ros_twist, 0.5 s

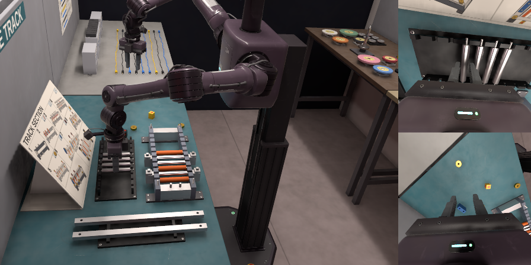R 474 -314 218, 0 0 -100, -86 50 0, 40. L 547 196 45, 0 0 -100, 1 -100 0, 22. Base. Camera 499 1299 898, -18 -82 -53, -98 17 8

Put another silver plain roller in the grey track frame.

right_twist: {linear: {x: 0.000, y: 0.000, z: 0.000}, angular: {x: 0.00, y: 0.00, z: 0.00}}
right_gripper: {position: 0.040}
left_twist: {linear: {x: -0.001, y: -0.001, z: -0.026}, angular: {x: -0.01, y: -0.01, z: -0.01}}
left_gripper: {position: 0.000}
cmd_vel: {linear: {x: 0.000, y: 0.000}, angular: {z: 0.000}}
